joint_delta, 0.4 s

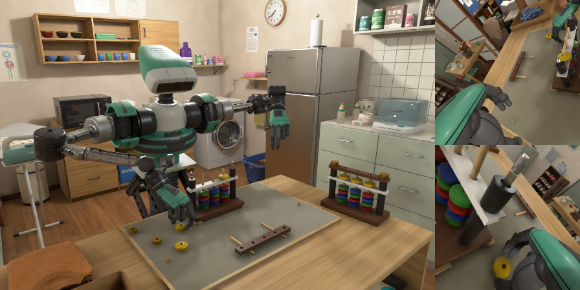R joints 101 71 -104 124 63 -46 33, 479 -178 36, 0 1 -100, 86 50 1, 41, tips 15 18 124, 24 75 125, 7 74 126, -10 41 66, -21 39 59. L joints 114 79 -85 115 103 -69 -2, 476 255 229, 0 0 -100, -77 64 0, 54, tips 15 -12 125, 23 -81 126, 6 -81 126, -10 -40 66, -21 -39 59. Torso joints 207. Base. Camera 1298 -607 557, -78 56 -27, 59 81 -2

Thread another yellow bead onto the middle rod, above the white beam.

R486496495494487513500488t500503500i500492500m500493500r500500500l500500500 L500500500500500500500499t500500500i500500500m500500500r500500500l500500500 B500500500
